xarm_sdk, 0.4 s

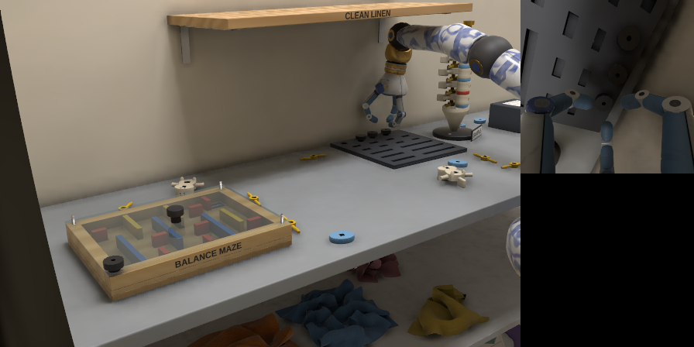R 709 6 45, 10 10 -99, 99 -12 9, 42, tips 0 -29 133, 25 14 132, -25 14 133. Base. Camera -464 1140 433, 81 -49 -32, -52 -85 -3
arm.set_servo_cartesian([708.9, 5.7, 44.5, 174.8, -6.4, 83.8])
arm.set_gripper_position(251)
arm.move_thumb(0.0, -29.2, 132.7)
arm.move_index(25.1, 14.3, 132.4)
arm.move_middle(-25.3, 14.1, 132.9)
base.move(0.0, 0.0, 0.0)

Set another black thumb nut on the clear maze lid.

arm.set_servo_cartesian([708.5, -2.6, 40.9, 175.5, -1.0, 80.7])
arm.set_gripper_position(254)
arm.move_index(25.3, 14.4, 132.1)
arm.move_middle(-25.3, 14.0, 133.0)
base.move(0.1, 0.0, 0.0)
